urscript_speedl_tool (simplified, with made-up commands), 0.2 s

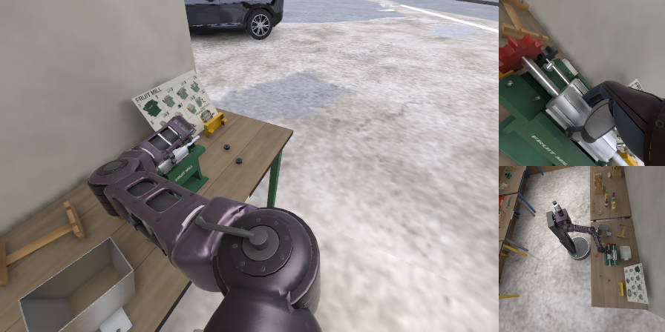R -297 507 556, -2 99 13, -91 -7 41, 43, tips 15 10 104, 17 67 105, 3 66 106, -11 68 102, -23 61 92. Base. Head -76 44. Camera 685, 0 69 72, 100 0 0

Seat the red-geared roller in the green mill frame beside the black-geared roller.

speedl(in_tool([0.008, -0.005, 0.044, 0.00, 0.00, 0.00]), a=5)
rq_move(165)
set_thumb([0.000, 0.000, 0.000])
set_index([0.000, 0.000, 0.000])
set_middle([0.000, 0.000, 0.000])
set_ring([0.000, 0.000, 0.000])
set_little([0.000, 0.000, 0.000])
set_base([0.000, 0.000, 0.00])
set_head([0.00, 0.00])
